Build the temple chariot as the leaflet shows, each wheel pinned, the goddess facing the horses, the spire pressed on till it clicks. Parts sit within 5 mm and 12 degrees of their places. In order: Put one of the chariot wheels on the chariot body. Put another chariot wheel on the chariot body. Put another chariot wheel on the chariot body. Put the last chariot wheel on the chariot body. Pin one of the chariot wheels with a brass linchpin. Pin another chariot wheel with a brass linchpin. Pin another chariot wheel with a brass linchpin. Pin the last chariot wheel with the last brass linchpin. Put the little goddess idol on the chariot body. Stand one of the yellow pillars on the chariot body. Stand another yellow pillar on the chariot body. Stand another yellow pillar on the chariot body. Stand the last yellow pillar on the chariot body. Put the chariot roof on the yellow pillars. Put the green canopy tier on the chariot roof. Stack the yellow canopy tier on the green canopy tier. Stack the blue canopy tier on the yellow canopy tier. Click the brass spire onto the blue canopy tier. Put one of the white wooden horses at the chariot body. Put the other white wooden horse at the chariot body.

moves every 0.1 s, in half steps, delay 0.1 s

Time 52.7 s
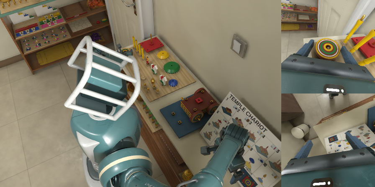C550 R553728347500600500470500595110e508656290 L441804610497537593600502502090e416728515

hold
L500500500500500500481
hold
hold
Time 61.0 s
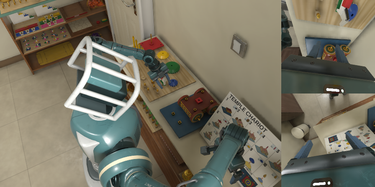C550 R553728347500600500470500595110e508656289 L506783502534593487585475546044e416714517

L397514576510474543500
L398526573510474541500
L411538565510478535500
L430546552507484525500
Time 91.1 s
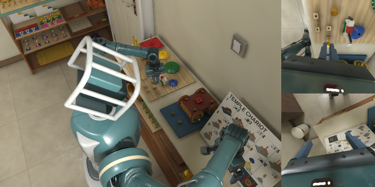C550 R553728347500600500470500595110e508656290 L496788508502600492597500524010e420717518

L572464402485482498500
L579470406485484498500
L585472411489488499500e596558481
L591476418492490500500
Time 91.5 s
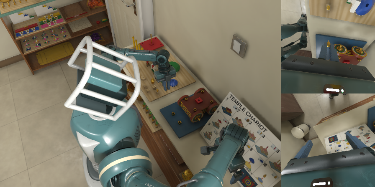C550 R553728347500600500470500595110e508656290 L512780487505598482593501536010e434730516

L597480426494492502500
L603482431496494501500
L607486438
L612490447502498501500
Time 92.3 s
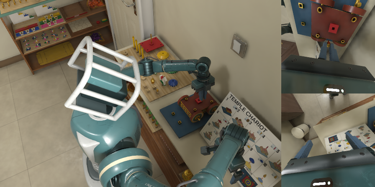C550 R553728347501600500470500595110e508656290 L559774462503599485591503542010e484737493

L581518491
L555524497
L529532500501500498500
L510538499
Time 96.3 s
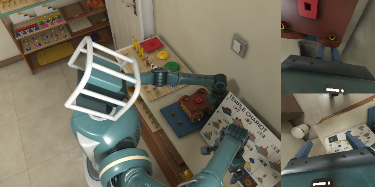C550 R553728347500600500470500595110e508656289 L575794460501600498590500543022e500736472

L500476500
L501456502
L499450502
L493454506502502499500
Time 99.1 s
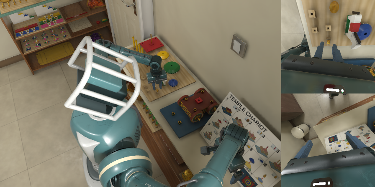C550 R553728347500600500470500595110e508656289 L496798508498600501598501519029e425721518

L501526498
L500518500
L500510500
hold
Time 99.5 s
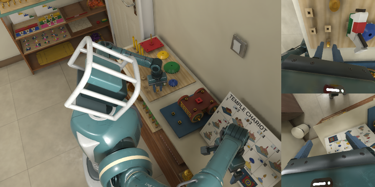C550 R553728347500600500470500595110e508656290 L496803507498600501598502518029e427723518

L500500500
L500500500500500500472
hold
hold
hold
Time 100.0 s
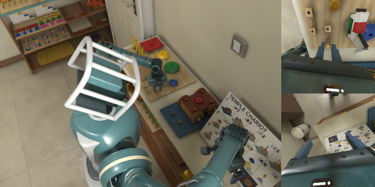C550 R553728347500600500470500595110e508656290 L496803507498600501598502518018e427723518

hold
hold
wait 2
L500478500
L502460499
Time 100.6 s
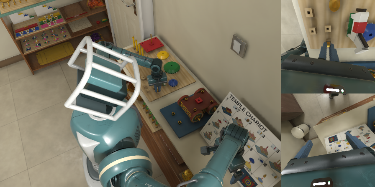C550 R553728347500600500470500595110e508656289 L496803507498600501598502518011e427723518

L505456496
L509460489
L525460470499498502500
L544454450499494502500
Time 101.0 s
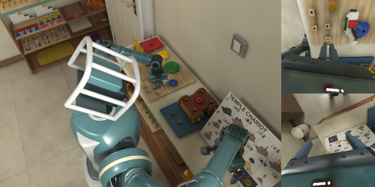C550 R553728347500600500470500595110e508656289 L497795506498600501598502518011e426721518

L562452432500492500500e567528495
L570454419500488500500
L575458414500488500500
L575464414500488500500
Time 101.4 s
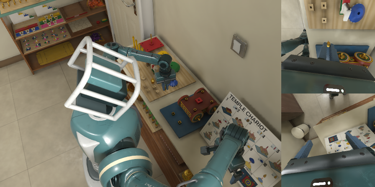C550 R553728347500600500470500595110e508656290 L510784492497600501597503524011e440727517

L579468413500488500500
L578472411500488500500
L580476408499488498500
L580480410499488498500e598496445
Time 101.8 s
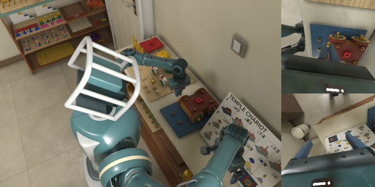C550 R553728347501600500470500595110e508656290 L527777473497600501595503533011e463734509

L580488410499488498500e595484441
L576498416500488500500e584490436
L561518428500492500500e564502440
L544532450
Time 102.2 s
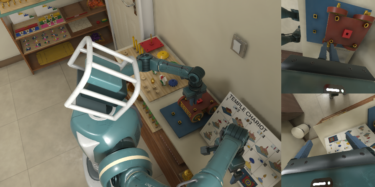C550 R553728347500600500470500595110e508656290 L544774454497600502591502541011e484733495

L525538472
L509536489499500498500
L502526499
L500518500
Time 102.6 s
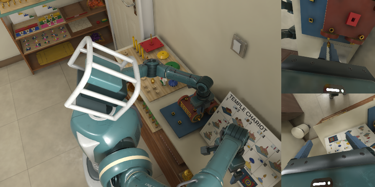C550 R553728347500600500470500595110e508656290 L550782447498600502591501542011e490735488

L498510501
hold
hold
hold
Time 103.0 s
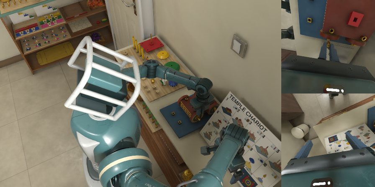C550 R553728347500600500470500595110e508656289 L550784447498600502591501542011e489736488

L500502500
L501506502
L501510502
L501512504
L501510504
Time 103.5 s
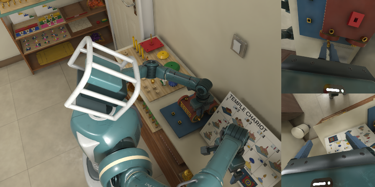C550 R553728347500600500470500595110e508656289 L550785447498600502591501542011e489737488

L499510502499500498500
L499510502
L499512502
L501512502
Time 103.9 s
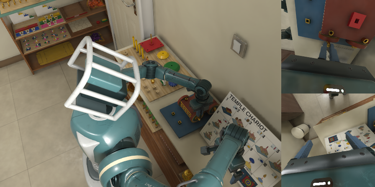C550 R553728347500600500470500595110e508656289 L550788448499600502591500542011e488738489

L500510500
L500510500
L500510500
L500510500
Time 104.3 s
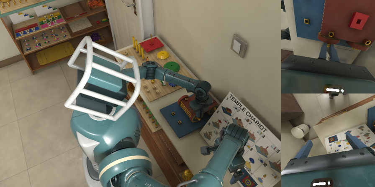C550 R553728347500600500470500595110e508656289 L550790448499600502591500542011e488738488

L500510500
L500512500
L500512500
L500510500
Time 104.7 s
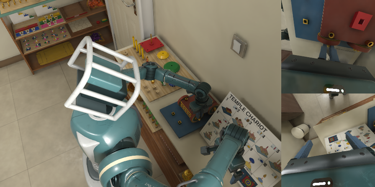C550 R553728347500600500470500595110e508656289 L550793448499600502591500542011e487739488

L500510500
L500508500
hold
hold
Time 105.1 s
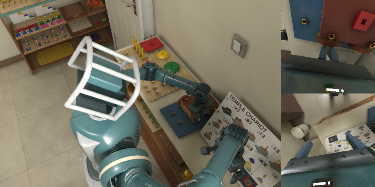C550 R553728347500600500470500595110e508656289 L550794448499600502591500542011e487740488

L500500500500500500511
hold
hold
hold
L500496500
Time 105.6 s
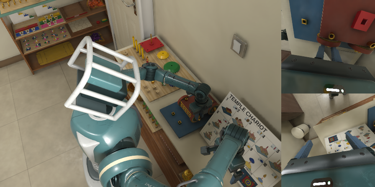C550 R553728347500600500470500595110e508656289 L550794448499600502591500542022e487740488

L501478498
L503454495
L502434493
L503424495
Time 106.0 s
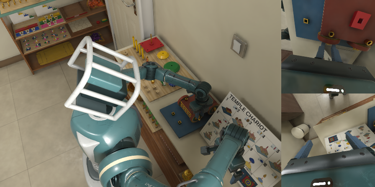C550 R553728347500600500470500595110e508656289 L551790447499600502591500542022e488739488

L501430498
L500444500
L500466500
L500480500
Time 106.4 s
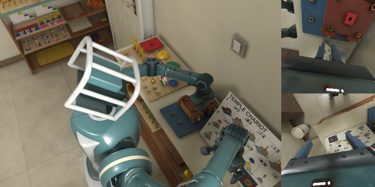C550 R553728347500600500470500595110e508656290 L551775447499600502591500542022e490733489

hold
L500496500
L500500500
hold
hold
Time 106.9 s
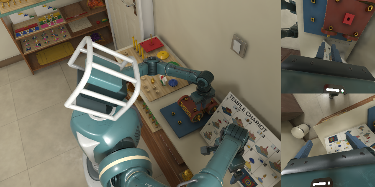C550 R553728347500600500470500595110e508656289 L551772447499600502591500542022e491732489

B499503498
B497507493
B495512488
B494517484
B493521479
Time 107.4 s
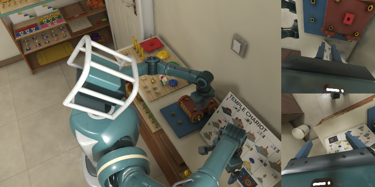C550 R551728347500600500472500596110e504656290 L550772447499600502591500540022e491732490

B491525475
B490529472
B489532469
B488534467
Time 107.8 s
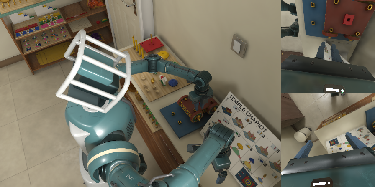C550 R541728348500600501479500598110e490656295 L548772448499600502594500534022e492732495

B487535465
B487537463
B487538462
B487538463
